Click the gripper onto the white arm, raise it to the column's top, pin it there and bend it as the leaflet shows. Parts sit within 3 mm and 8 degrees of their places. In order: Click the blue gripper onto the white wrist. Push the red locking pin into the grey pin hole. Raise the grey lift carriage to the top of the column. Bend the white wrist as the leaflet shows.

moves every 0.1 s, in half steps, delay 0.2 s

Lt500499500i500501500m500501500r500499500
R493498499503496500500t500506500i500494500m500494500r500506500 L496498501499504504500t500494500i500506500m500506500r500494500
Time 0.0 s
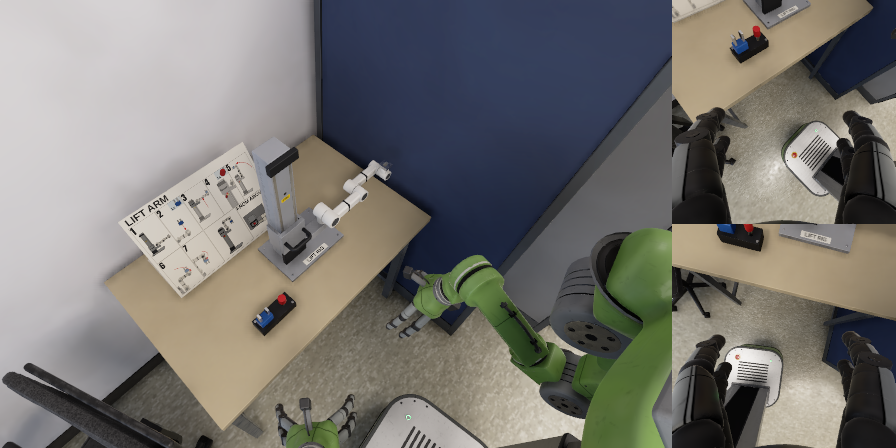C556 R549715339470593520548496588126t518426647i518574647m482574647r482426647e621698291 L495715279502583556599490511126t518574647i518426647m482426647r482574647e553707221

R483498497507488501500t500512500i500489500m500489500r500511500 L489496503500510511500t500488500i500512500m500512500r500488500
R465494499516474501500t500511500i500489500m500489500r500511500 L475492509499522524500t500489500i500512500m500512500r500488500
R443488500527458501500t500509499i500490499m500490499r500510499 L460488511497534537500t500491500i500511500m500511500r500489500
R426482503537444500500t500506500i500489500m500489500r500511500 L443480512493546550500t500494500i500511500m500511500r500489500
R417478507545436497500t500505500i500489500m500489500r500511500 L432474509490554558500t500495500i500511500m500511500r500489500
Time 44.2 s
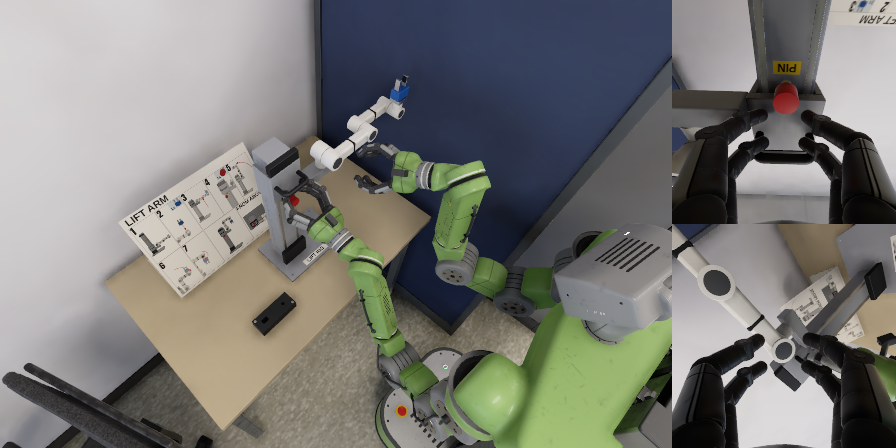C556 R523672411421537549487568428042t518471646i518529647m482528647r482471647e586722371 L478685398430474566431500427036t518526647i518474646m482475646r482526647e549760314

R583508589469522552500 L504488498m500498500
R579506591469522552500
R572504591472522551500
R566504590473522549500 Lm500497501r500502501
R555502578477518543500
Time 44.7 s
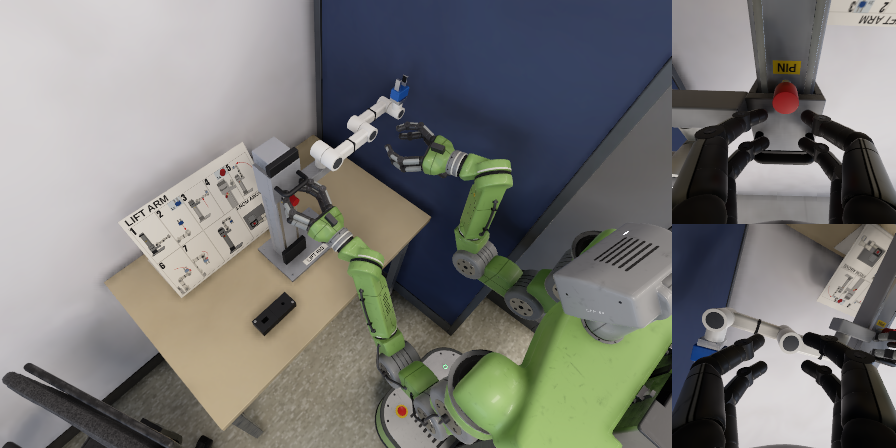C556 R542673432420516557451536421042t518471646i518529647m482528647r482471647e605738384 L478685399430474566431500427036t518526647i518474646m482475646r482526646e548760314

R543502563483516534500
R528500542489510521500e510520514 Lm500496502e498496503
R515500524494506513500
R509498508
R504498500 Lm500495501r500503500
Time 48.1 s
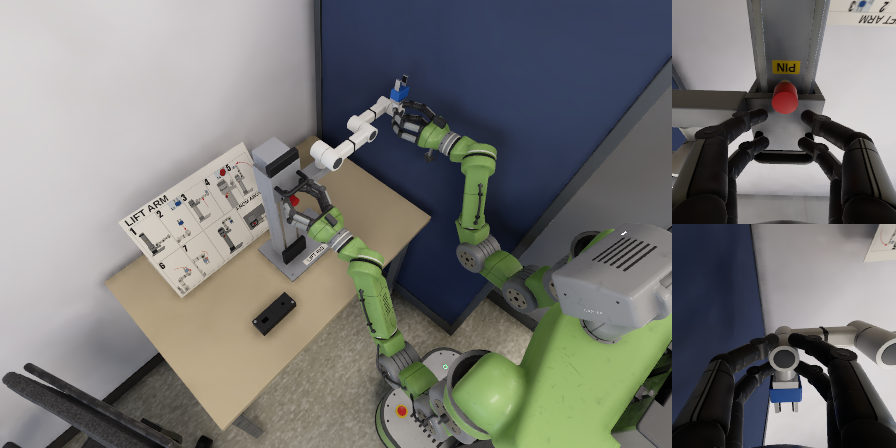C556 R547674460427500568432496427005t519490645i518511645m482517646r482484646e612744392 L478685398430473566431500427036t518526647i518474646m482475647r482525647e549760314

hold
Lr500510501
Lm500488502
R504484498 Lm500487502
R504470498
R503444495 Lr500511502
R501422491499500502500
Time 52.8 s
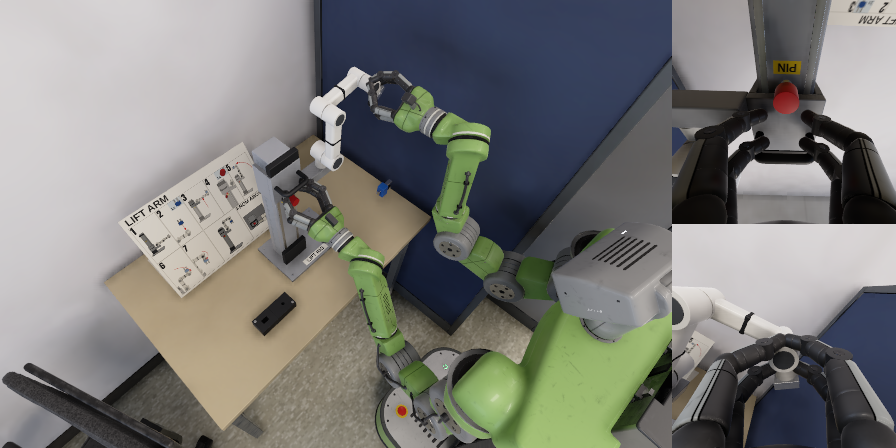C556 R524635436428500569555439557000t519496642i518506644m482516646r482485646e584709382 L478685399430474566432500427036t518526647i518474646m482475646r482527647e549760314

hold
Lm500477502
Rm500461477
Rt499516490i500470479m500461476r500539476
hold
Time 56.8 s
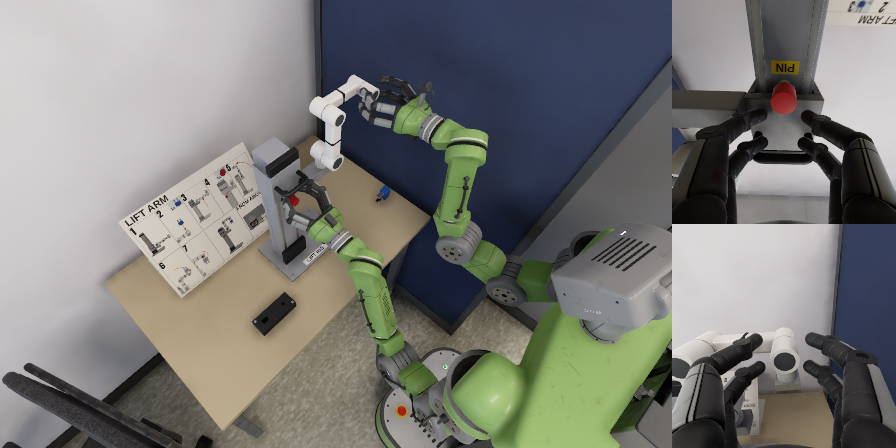C556 R524639436427500569568506573046t518470647i518531647m482531647r482469647e587713382 L478685398430474566431500427037t518526647i518473647m482473647r482525647e549760314

R509498497 L509502497r500522501
R513498491 L518504487m500482500r500516500
R521496482 L526510478m500504499r500506500
R530498472 L535520468m500519499r500494500
R541500462 L541518462m500521498r500484499
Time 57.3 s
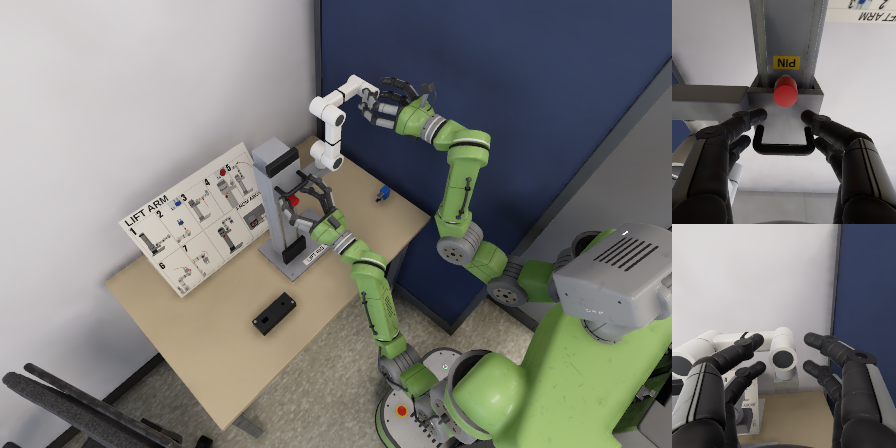C556 R526639435427500569568506573044t518470647i518530647m482531647r482470647e587713382 L480685396430472566431500427037t518526647i518473647m482451649r482547648e550761313

R552500452 L546516458r500482499
R557498448 L546512461
R550496456 L538508467r500493499
R538496467 L527506477
R519498481 L512504489m500501500
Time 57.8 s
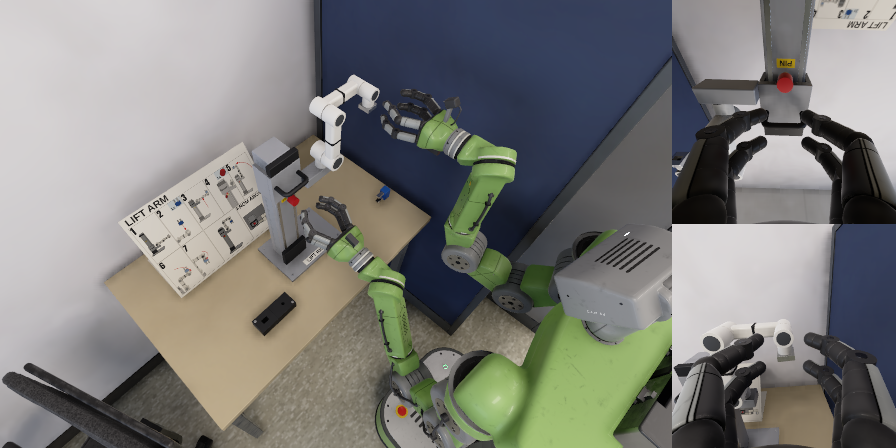C556 R536639425427499568568506573044t518470647i518530647m482531647r482470647e590716377 L490688387430473566431500427037t518526647i518473647m482472647r482530647e557765304

R508500491 L505502496
R504500498e488500507 Le501500498
R504498498
hold
hold
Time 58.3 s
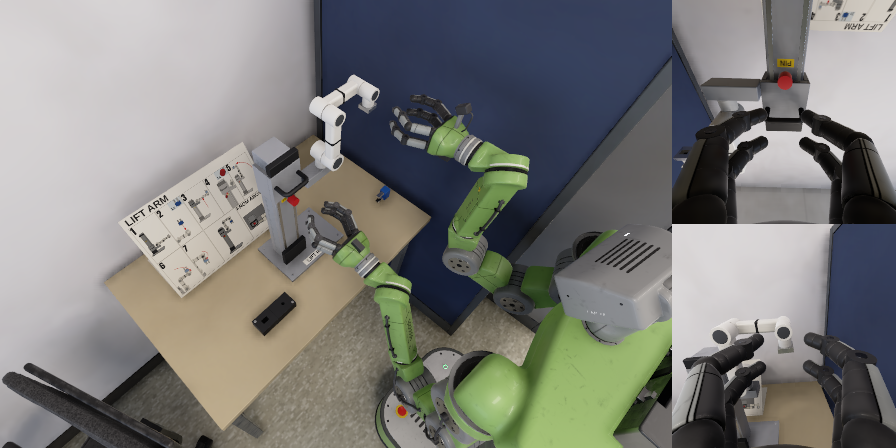C556 R541639421427500569568506573044t518470647i518530647m482531647r482470647e590716376 L494689384430473566431500427037t518526647i518473647m482473647r482527647e559767300

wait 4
L500500500
R502498501 L497500501
hold
hold
R501500498 L501500498
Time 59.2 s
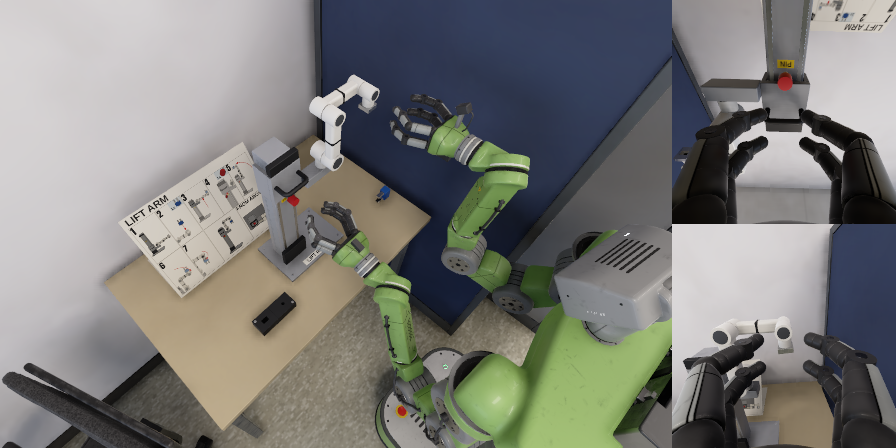C556 R541639420427500569568506573044t518470647i518530647m482531647r482470647e589716376 L493689384430473566431500427037t518526647i518473647m482473647r482527647e559767301

hold
R502502497498500499500
R506510499494500494500
R508522498486500484500
R513542494475498472500
R521554490466498464500
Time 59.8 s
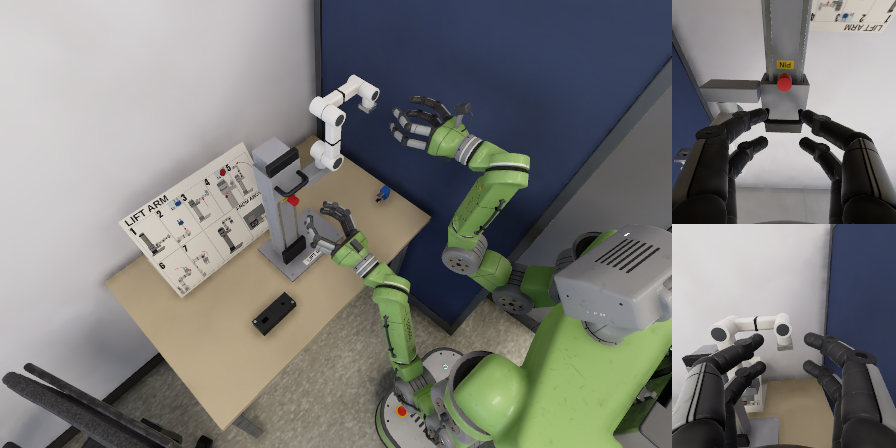C556 R541640421427502569569506573044t518470647i518530647m482531647r482470647e589715376 L493689384430473566431500427037t518526647i518473647m482473647r482527647e559767300

R528560487464500460500
R530554486467500462500
R524536489475500472500
R514520493485500483500
R508508495493500493500
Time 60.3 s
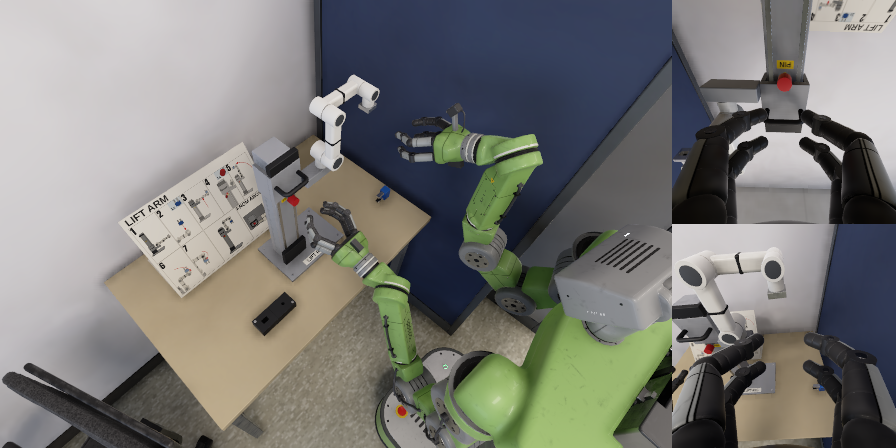C556 R547656418434544561570505571044t518470647i518530647m482531647r482470647e597705373 L493689384430473566431500427037t518526647i518473647m482473647r482527647e559767300

hold
R501498498
hold
hold
R505488503516500494500
R506480509530500486500
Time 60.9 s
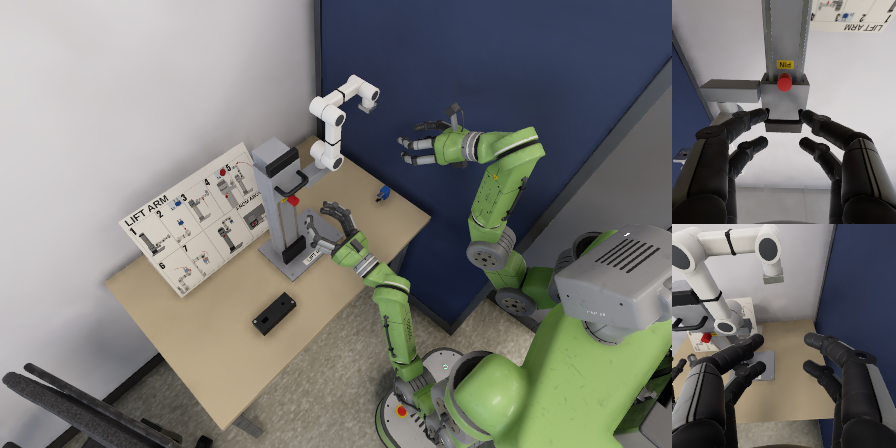C556 R548658417437550559570505571044t518470647i518530647m482531647r482470647e601702372 L493689384430473566431500427037t518526647i518473647m482473647r482527647e559767300

R506478509533498486500
R506480506529498488500
R505486503
R503494499507500497500
hold
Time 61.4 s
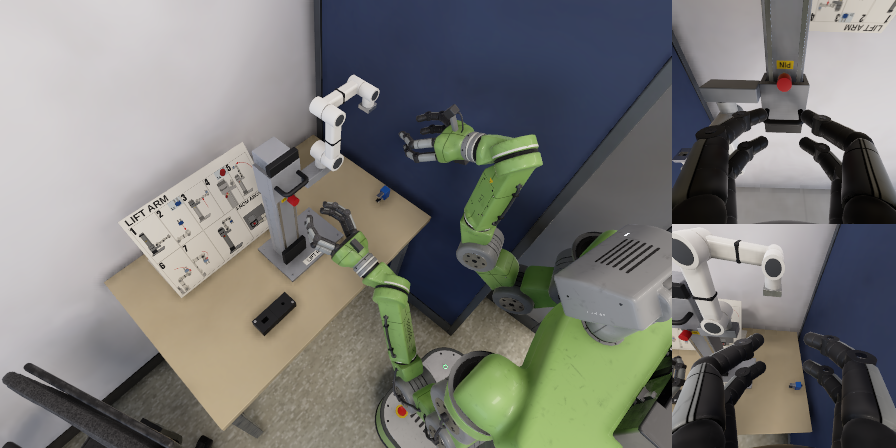C556 R549653420440542569569482570044t518470647i518530647m482531647r482470647e595703372 L493689384430473566431500427037t518526647i518473647m482473647r482527647e559767300

hold
hold
R492494505502500508500e500506504 Le501500498
R482486510506498516500e497514508 Le501498498
R462472518512496529500
R448460526517494540500
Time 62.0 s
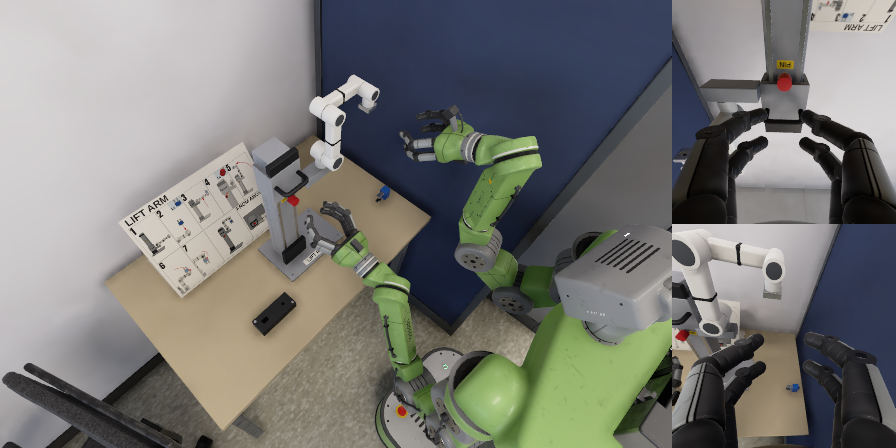C556 R548653420440540569569481570044t518470647i518530647m482531647r482470647e594704372 L493689384430473566431500427037t518526647i518473647m482473647r482527647e559767300

R444454528519492545500
R448456529520492543500
R458466525514494533500
R468480524510498521500t500504500i500497500m500497500r500503500
R469490526t500506500i500495500m500495500r500505500
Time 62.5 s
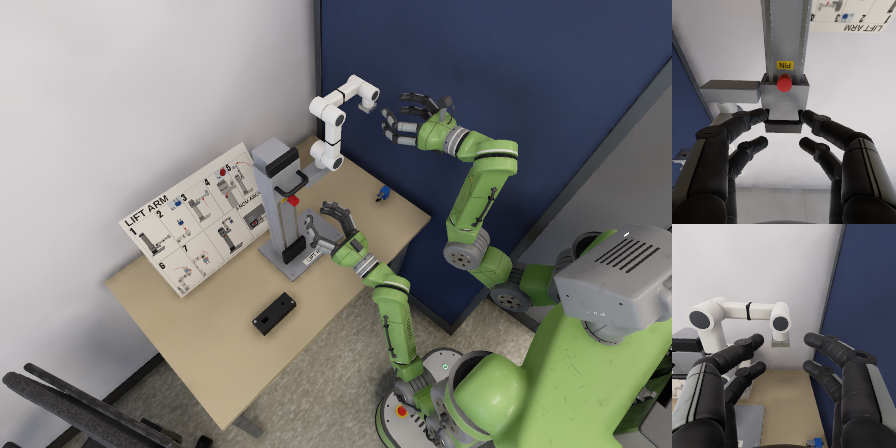C556 R535643427428510569569494572044t518470647i518530647m482531647r482470647e589713378 L493690384430473566431500427037t518526647i518473647m482473647r482527647e559766300

R467496529t500506500i500495500m500495500r500505500
R471498527t500506500i500495500m500495500r500505500
R477500521t500506500i500495500m500495500r500505500
R487500513t500506500i500495500m500495500r500505500
R494498506t500506500i500495500m500495500r500505500
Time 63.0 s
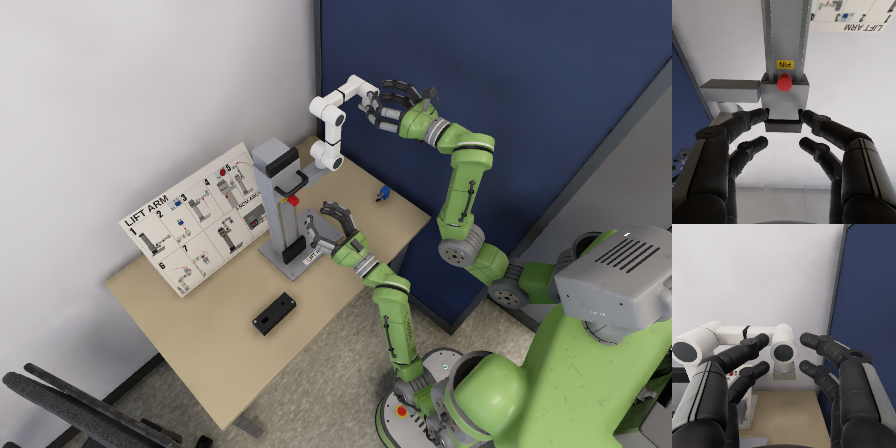C556 R526640434427501569569497573032t518477647i518525647m482525647r482475647e588714381 L493689384430473566431500427037t518526647i518473647m482473647r482527647e559766300

Rt500506500i500495500m500495500r500505500
Rt500506500i500495500m500495500r500505500
Rt500505500i500495500m500498500r500501500
Ri500495500m500500499
R503500499t500502499i500495500
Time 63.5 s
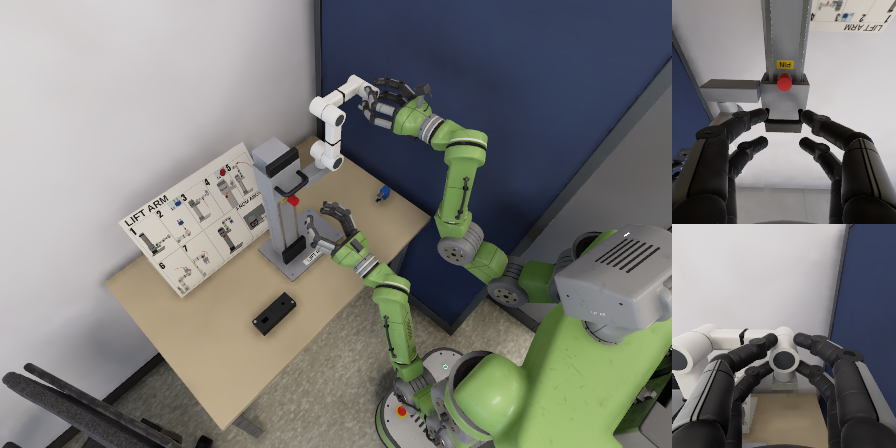C556 R524640436427500569569497573015t518487647i518518647m482519647r482481647e587714382 L493689384430473566431500427037t518526647i518473647m482473647r482527647e559766300

Ri500495500
Rt500508497i500492497m500489497r500510497
hold
hold
Ri500496498
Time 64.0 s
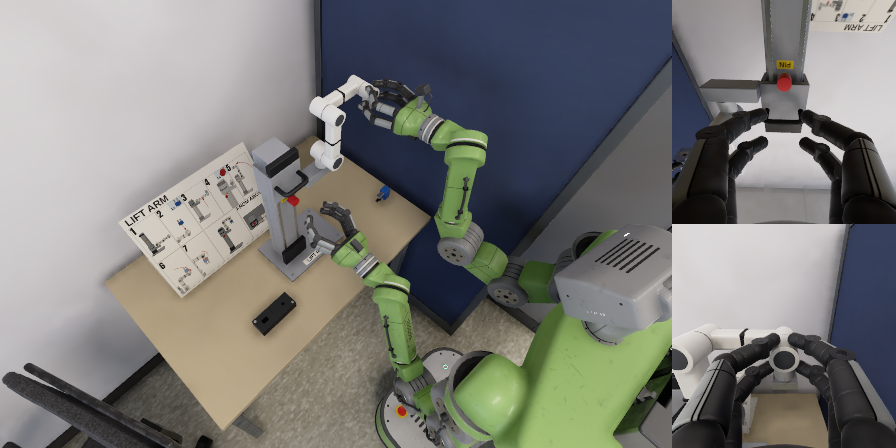C556 R524640436427500569569497573006t519490647i518512647m482519646r482481647e587714382 L493689384430473566431500427037t518526647i518473647m482473647r482527647e559766300

L503498499
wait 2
R506504502
R512508508503500499500
R518520516505500496500
R527532524506502494500
R532548532508502491500i500496498r500511496
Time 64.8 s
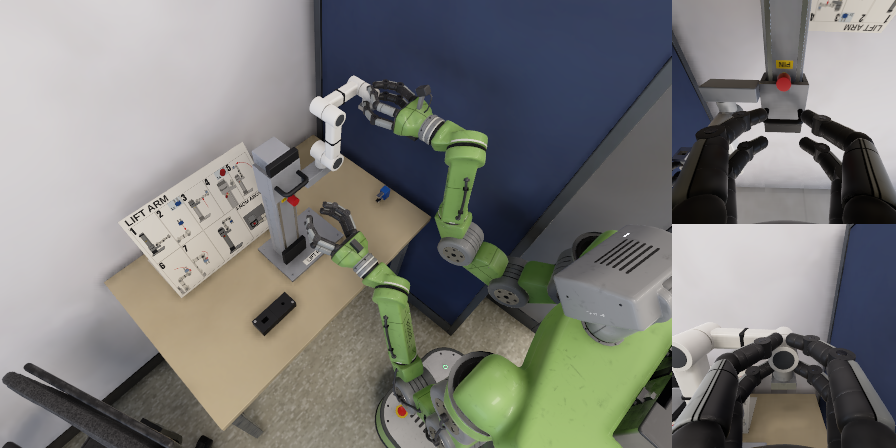C556 R524640436427499568568496573002t519492647i518510645m482517646r482481647e588714382 L493689384430473566431500427037t518526647i518473647m482473647r482527647e559766300

R536562537512502489500t499506497i500495497m500493497r500513495
R535572534513502487500t499506497i500493497m500492497r500515495
R533578530513502487500t499507496m500490496r500517494
R527582524513502487500t499508496i500491496m500489495r500518494
R520584520514502485500t499508496i500490496m500488495r500519494
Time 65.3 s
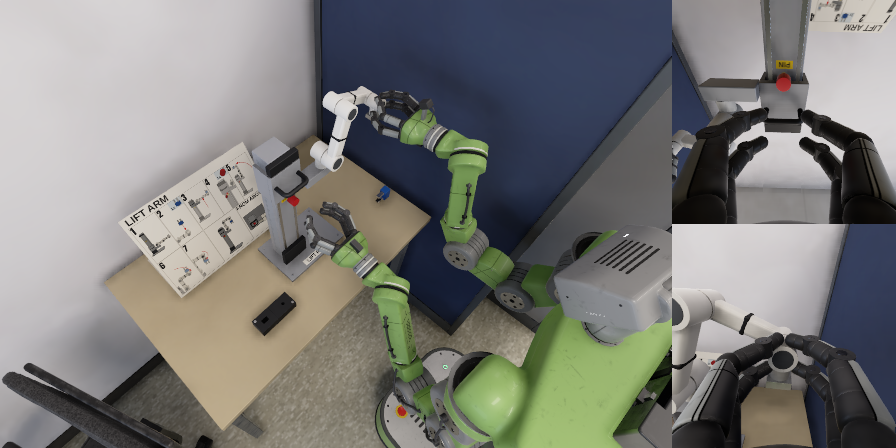C556 R531654443427499569568485572000t519493646i518509645m482514646r482479647e595726385 L493689384430473566431500427037t518526647i518473647m482473647r482527647e559766300

R516586512514502485500t499509496i500489495m500487494r500521493
R510586506514502485500t499509495i500488494m500485493r500522492
R504588500514500485500t499510495i500487494m500484493r500523492
R499588494514500485500t499510494i500486493m500482492r500523491
R491588487514502485500t499511494i500484492m500481491r500524490
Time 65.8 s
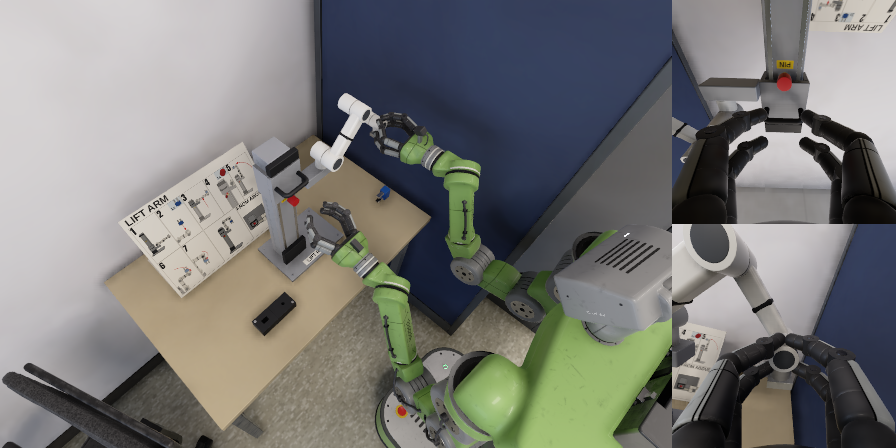C556 R534674446427499569566470569000t520495645i518509645m482515646r482480647e604742381 L493689384430473566431500427037t518526647i518473647m482473647r482527647e559766300

R486584481514502485500t499511494i500483492m500480491r500525490
R480580475514500485500t499512494i500482491m500478490r500526489
R477576473514500485500t499512493i500481490m500477489r500527488
R476564470515500484500
R480552475519500481500
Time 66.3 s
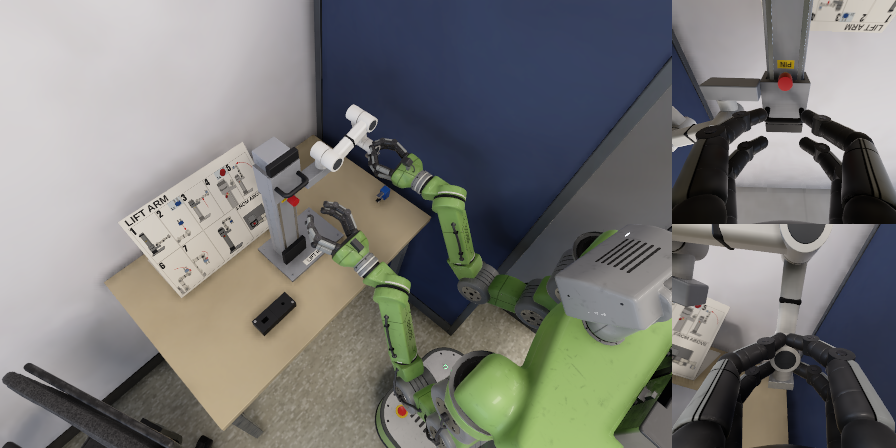C556 R530694443427499569562455565000t520497644i518509645m482516646r482482646e611755372 L493689384430473566431500427037t518526647i518473647m482473647r482527647e559766300

R488536485525500476500t499511494r500525489
R498526496531500470500
R511516509538500463500
R522512521543500459500i500482491m500477490
R532508532546500454500
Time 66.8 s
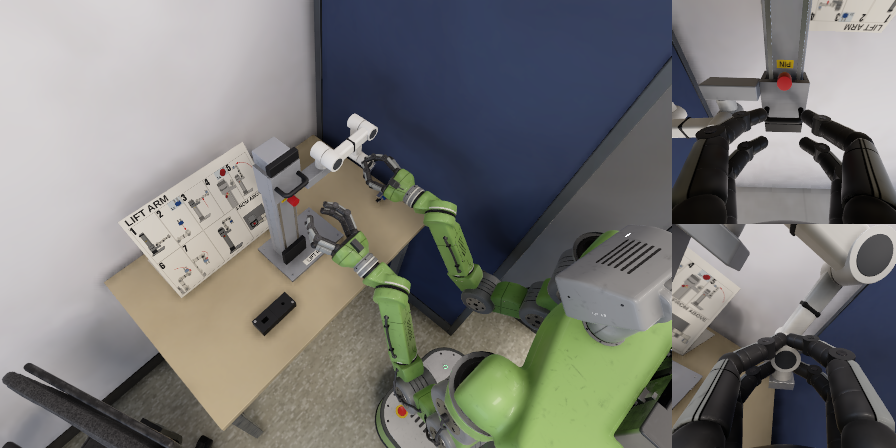C556 R527702439427498569551432552000t520497644i518509645m482516646r482482646e614760367 L493689384430473566431500427037t518526647i518473647m482473647r482527647e559766300

R536502537550502451500
R537498538551502450500
R536494537551502450500t499510494m500478490r500524489
R534490536551502450500
R535486534551502450500
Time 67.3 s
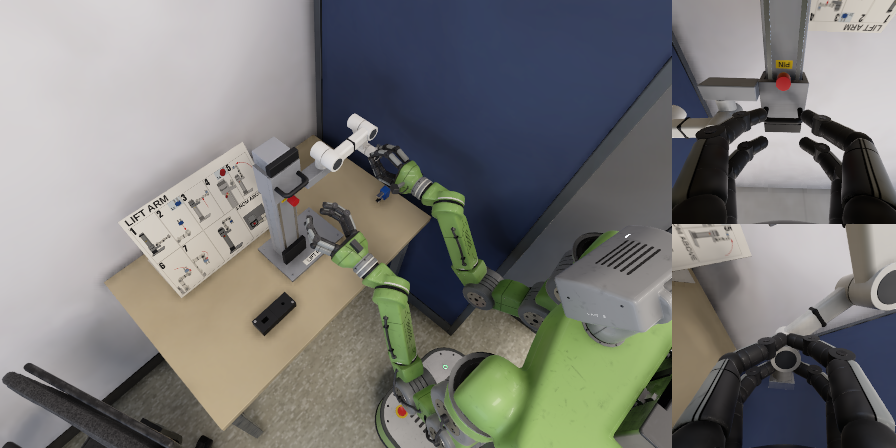C556 R533700446427498568517403516000t520497644i518509645m482516646r482482646e616760370 L493689384430473566431500427037t518526647i518473647m482473647r482527647e559766300

R535480534551502450500
R533476533553502451500
R532472532553500451500
R529468528553502451500
R528464527553502451500
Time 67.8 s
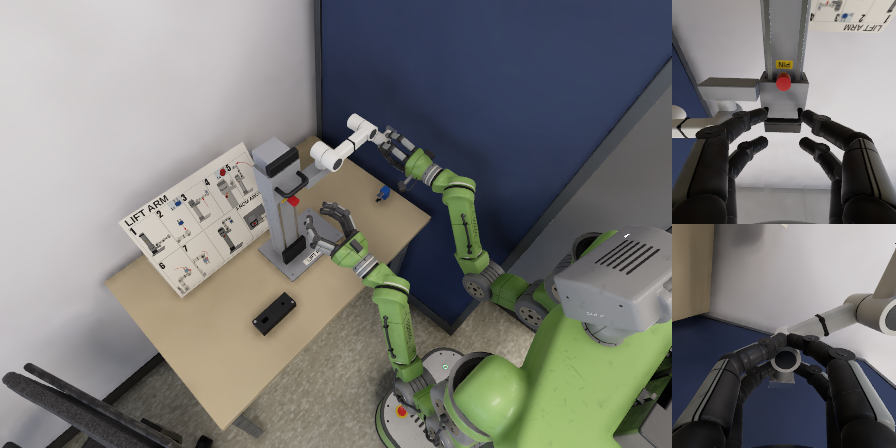C556 R540695453427499568475407472000t520497644i518509645m482516646r482482646e617757376 L493689384430473566431500427037t518526647i518473647m482473647r482527647e559766300

R525462523553502451500
R524458522553502451500
R521454518553502451500
R517452514552500452500
R514454511551500454500
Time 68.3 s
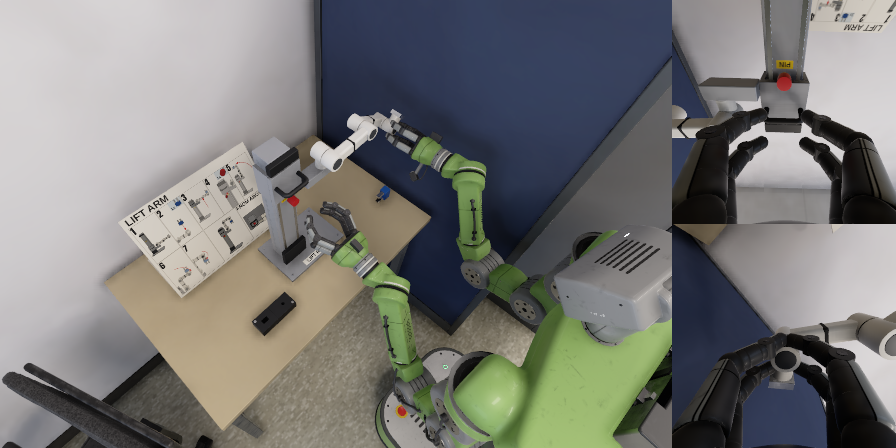C556 R545685458427499568443447438000t520497644i518509645m482516646r482482646e615752383 L493689384430473566431500427037t518526647i518473647m482473647r482527647e559766300

R512456508545500460500
R509462504539502465500
R506472502528502475500
R504480500518500483500
R506486499510500492500
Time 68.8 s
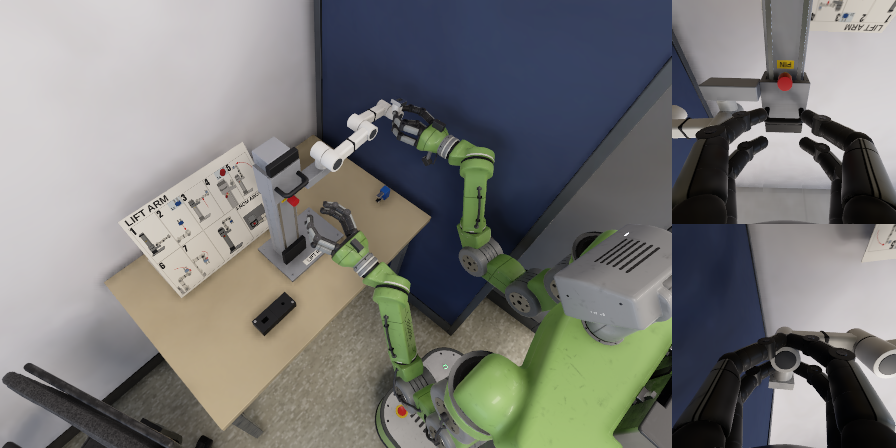C556 R547677460427500568432496427000t520497644i518509645m482516646r482482646e613746389 L493689384430473566431500427037t518526647i518473647m482473647r482527647e559766300

hold
R504492498m500477490r500525489
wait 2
R503490499507500497500
R504486500510500492500
R506482502515500488500
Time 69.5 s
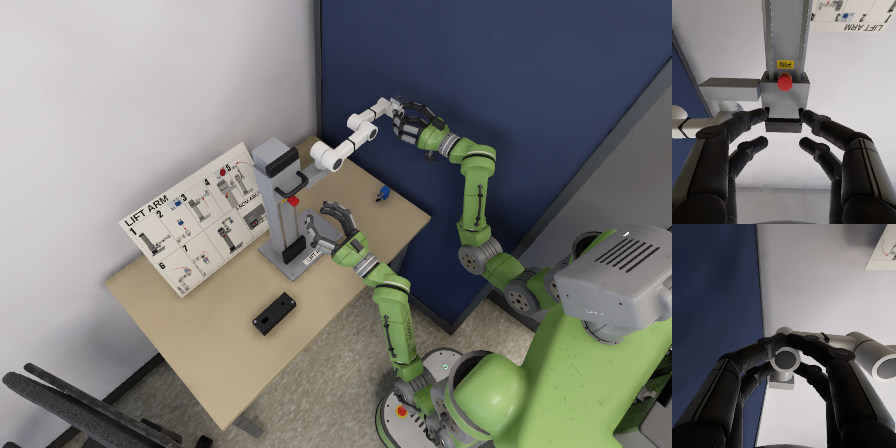C556 R547675461427500568432503427000t520497644i518509644m482516646r482482646e612744390 L493689384430473566431500427037t518526647i518473647m482473647r482527647e559766300

R506478502516500486500
R506482502512500489500
R506486502
R506490502504502498500
hold
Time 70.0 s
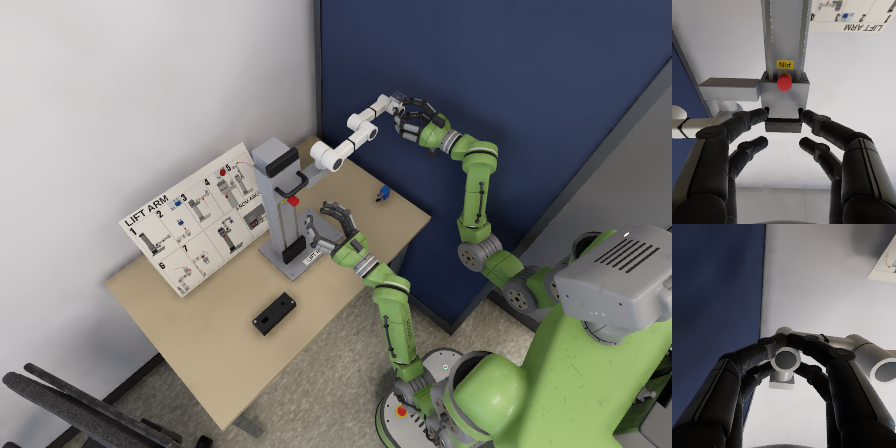C556 R547673461426500568433516427000t520497644i518509645m482516646r482483646e612742392 L493689384430473566431500427037t518526647i518473647m482473647r482527647e559766300

hold
R506494502503500499500
hold
hold
R504496500
R504496498r500524490
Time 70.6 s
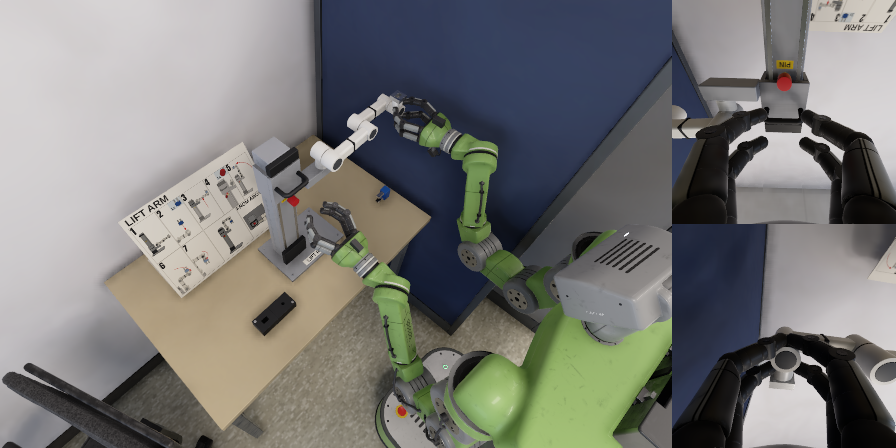C556 R547672461426500568433517427000t520497644i518509645m482517646r482483646e612742392 L493689384430473566431500427037t518526647i518473647m482473647r482527647e559766300

Rt499501498i500491495m500485494r500516493
Rt499485502i500508501m500502499r500499499
Rt499474502i500520502m500513500r500488500
Rt499473502i500523502m500515500r500486500
R501498498t500484501i500521502m500514501
Rt500495500i500509500m500506500r500495500
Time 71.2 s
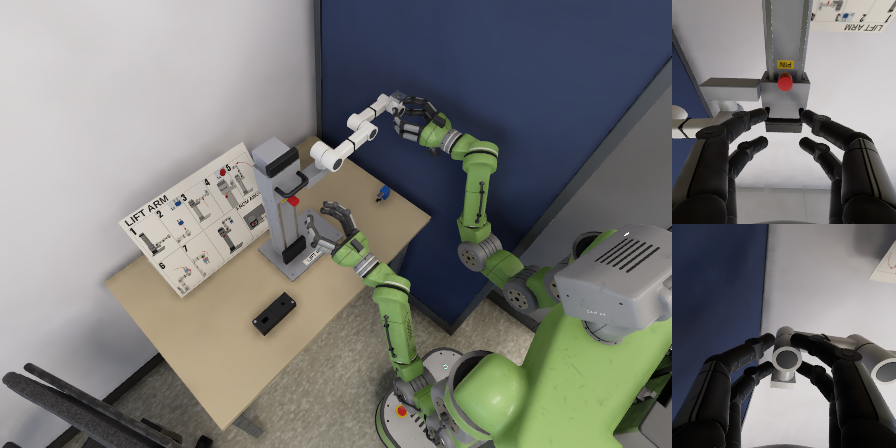C556 R547672461427500568433517428016t519483646i518515645m482521646r482480646e612742392 L493689384430473566431500427037t518526647i518473647m482473647r482527647e559766300

Ri500501500m500501500
Rt500501500
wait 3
R502498497
R503498495
R507498493
R519498481
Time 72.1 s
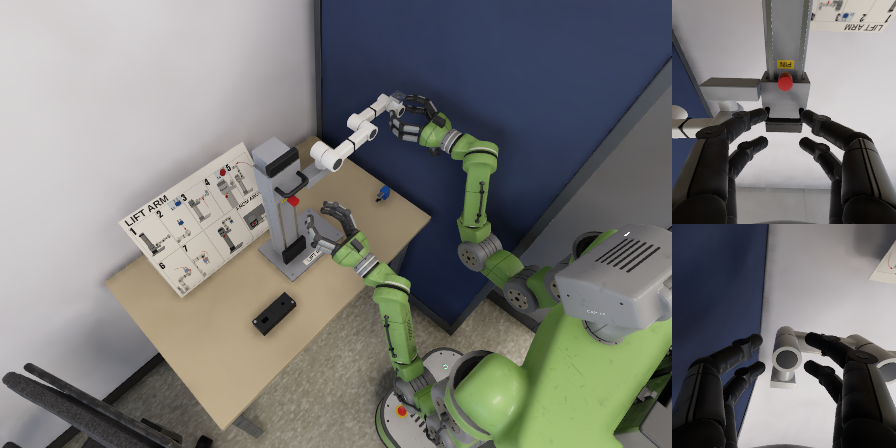C556 R547672461427500568433517428047t519469646i518531647m482532646r482469646e612742392 L493689384430473566431500427037t518526647i518473647m482473647r482527647e559766300

R532498468 L499500497
R542502460499500497500 L495504490498498496500
R543510459499500494500 L484510480495498492500
R530530472498502485500 L469520466490496486500
R511554486497504472500 L455532455486494481500
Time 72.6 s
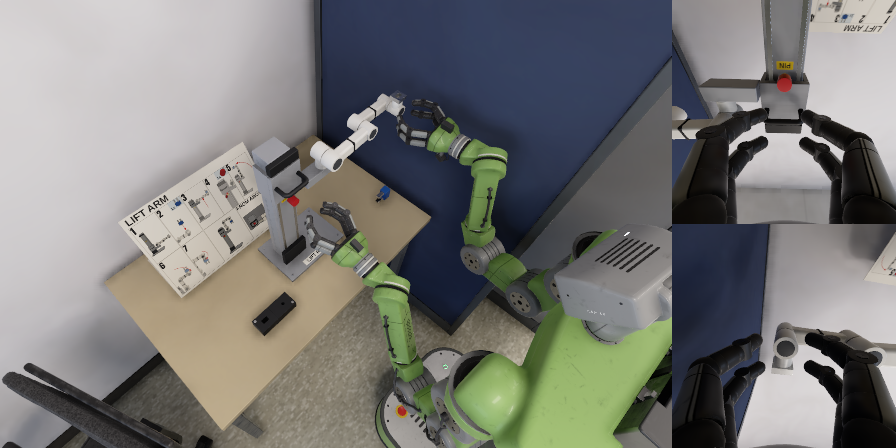C556 R552672456427499568433517428047t519469646i518531647m482532646r482469646e614744390 L493690384430474566431500427037t518526647i518473647m482473647r482527647e559766300

R490584501495504456500 L447540442483494475500
R480604509493504444500 L446544437481492471500
R475616510493502436500 L449546432479492470500
R475620505494498435500 L453546432479492470500
R477622502494494432500 L457546430479492470500
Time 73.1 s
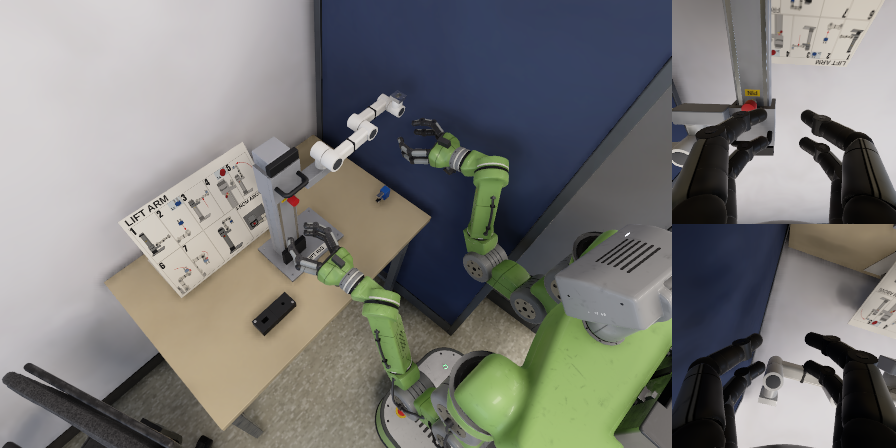C556 R555690453432523570439534429047t519469646i518531647m482532646r482469646e615746385 L481699372424496565435502424037t518526647i518473647m482473647r482527647e557764297

R478620500493492429500 L462544430479492470500
R479614499493490429500 L467544429479492470500
R479608496492486431500 L472544430479490470500
R482600495492482431500e460492500 L476544430478490472500
R484592495492482431500 L480542430478492472500
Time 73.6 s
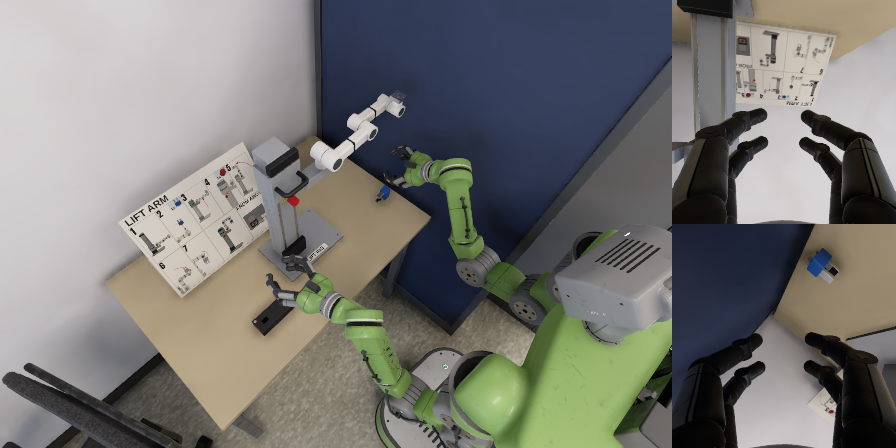C556 R550723454456562565472559424047t519469646i518531647m482532646r482469646e609746381 L470712354423528558441504419037t518526647i518473647m482473647r482527647e552760294

R485584497492480431500 L486542429479492470500
R486576500490476430500 L490540430479492470500
R485564505489474431500 L495538430479492470500
R482554505489474431500 L500536433480492473500
R481544511488474433500 L503530443482492476500
